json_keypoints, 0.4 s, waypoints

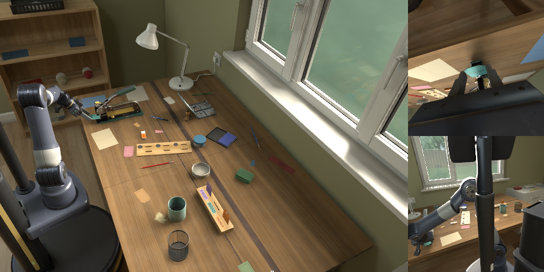R 364 322 811, 57 -14 -81, 20 98 -2, 47. Base. Camera -30 -1145 1929, 49 57 -66, 79 -62 5
{"arm": {"points": [295.6, 338.1, 907.8, 357.5, 289.2, 811.4, 370.8, 354.5, 809.9]}, "base": [0.0, 0.0, 0.000]}

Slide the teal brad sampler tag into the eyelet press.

{"arm": {"points": [286.6, 324.8, 907.0, 354.1, 286.5, 811.2, 360.4, 343.0, 809.9]}, "base": [0.0, 0.1, 0.000]}
